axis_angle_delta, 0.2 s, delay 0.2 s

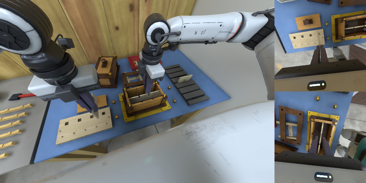R 388 -160 979, 0 0 -100, -100 2 0, 20. L 332 83 1031, 0 0 -100, -3 -100 0, 5. Base. Head -19 54. Camera 139 -23 1339, 56 -19 -81, -32 -95 0

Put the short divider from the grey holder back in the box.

right position: 2.0 -10.4 1.6; rotation: 0.17 0.86 -0.48 0.1
left position: 1.4 -9.8 1.2; rotation: -0.44 -0.87 0.23 0.2; gripper: 0.0
base: 0.0 0.0 0.0
